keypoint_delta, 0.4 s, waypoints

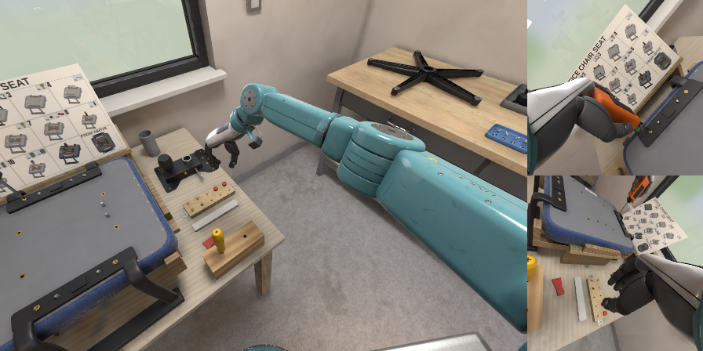R -113 461 458, 0 100 0, -99 0 13, 26, tips 15 26 124, 24 67 126, 6 67 125. L -668 368 377, -4 100 0, 47 2 -88, 35, tips 22 -20 124, 23 -71 125, 7 -69 125. Base. Camera 746, 0 75 67, 100 0 0

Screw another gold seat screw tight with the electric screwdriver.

R498501501496500500504500498t500500500m500499500 L498510500491499512506500485t499458483i498524492m499519492 B500500500
